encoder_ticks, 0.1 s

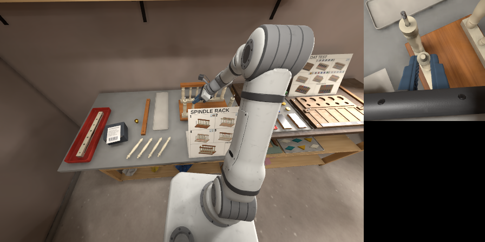R joints 1 26 109 51 50 -115, 583 119 178, 12 59 -80, 98 -20 0, 16. Torso joints 482. Base. Camera -1 156 706, 62 5 -79, 8 -100 0
2065,2345,3293,2624,2616,736,16,482,0,0,2048

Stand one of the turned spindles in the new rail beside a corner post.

2065,2350,3297,2630,2611,727,0,482,0,0,2048
